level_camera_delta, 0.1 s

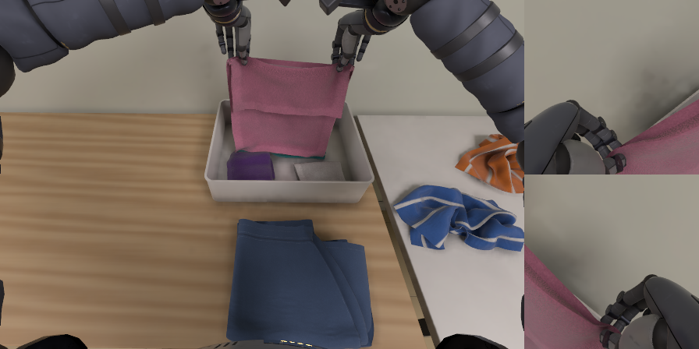R 175 265 511, 0 99 14, -8 -14 99, 2, tips 15 43 123, 21 61 126, 3 60 126, -13 53 122, -27 54 109. L -45 261 532, -1 99 14, -8 13 -99, 2, tips 19 -43 123, 21 -61 126, 4 -59 125, -13 -53 122, -28 -54 109. Base. Head 0 53. Camera 1396, 0 80 61, 100 0 0

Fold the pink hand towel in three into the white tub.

R500509510502500500498t503525487i498480492m501490496r500500500l500500500 L499509513502500500498t501476487i499520492m501508496r500500500l500500500 B500500500 E500501
